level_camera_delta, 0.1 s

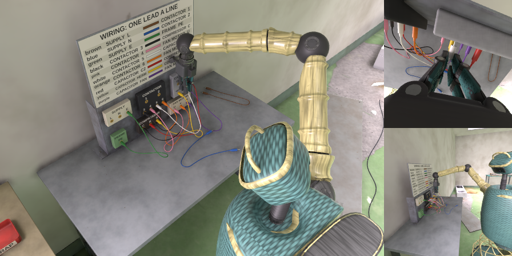R -32 974 1205, -4 100 3, 74 1 67, 10. Base. Camera 1193, 0 72 70, 100 0 0

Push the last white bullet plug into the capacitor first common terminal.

R495499505501500502490 B500500500
